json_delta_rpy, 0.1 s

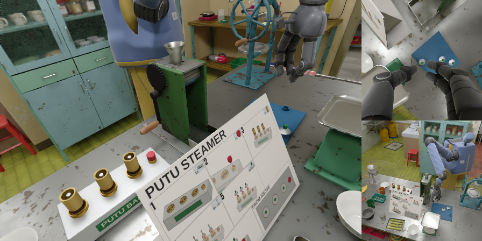R 655 -704 278, -6 4 -100, -27 96 6, 20, tips 0 -22 176, 15 21 178, -15 20 178. Base. Camera 470 -1295 529, -23 77 -59, 97 20 -11

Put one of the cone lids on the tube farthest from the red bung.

{"arm": {"position": {"x": 11.9, "y": 7.5, "z": -22.6}, "rotation": {"roll": -0.1, "pitch": -0.1, "yaw": 2.2}}}
